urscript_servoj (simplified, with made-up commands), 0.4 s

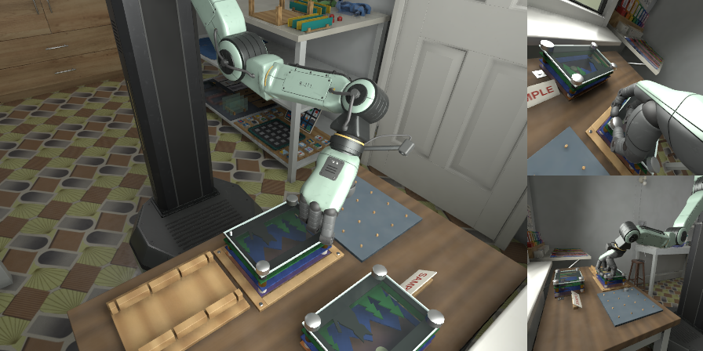R joints -10 34 63 -36 -90 79, 732 -7 789, 1 0 -100, 31 -95 0, 4, tips 13 39 129, 33 72 131, 8 53 84, -13 50 75. Torso joints 615. Base. Camera 1057 -388 1304, -65 45 -61, 57 82 1
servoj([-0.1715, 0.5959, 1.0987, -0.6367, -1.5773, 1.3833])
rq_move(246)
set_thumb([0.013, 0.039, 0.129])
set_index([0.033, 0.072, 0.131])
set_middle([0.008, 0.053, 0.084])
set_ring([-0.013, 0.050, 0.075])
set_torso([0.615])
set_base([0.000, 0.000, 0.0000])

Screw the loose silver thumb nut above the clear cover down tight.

servoj([-0.1692, 0.5939, 1.1023, -0.6348, -1.5825, 1.3813])
rq_move(255)
set_thumb([0.024, 0.048, 0.124])
set_index([0.026, 0.064, 0.126])
set_ring([-0.013, 0.050, 0.074])
set_base([0.000, 0.000, -0.0003])
